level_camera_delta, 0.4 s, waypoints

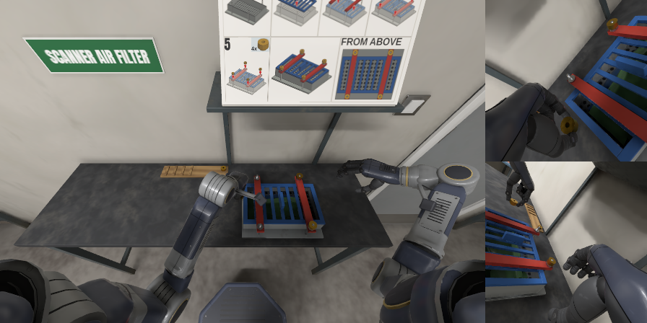R 376 504 341, -31 93 21, -76 -38 53, 65, tips 15 7 124, 21 86 126, 4 87 125, -12 87 122, -28 89 109. L -9 555 322, 0 100 0, -33 0 -94, 11, tips 14 -29 124, 15 -65 125, 7 -45 63, -10 -43 56, -22 -42 51. Base. Head 0 49. Camera 685, 0 75 66, 100 0 0

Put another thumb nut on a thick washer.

R500500500500500500499t500500500i500500500m500500500r500500500l500500500 L549490427500523499489t503487497i502512497m500500500r500500500l500500500 B500500500
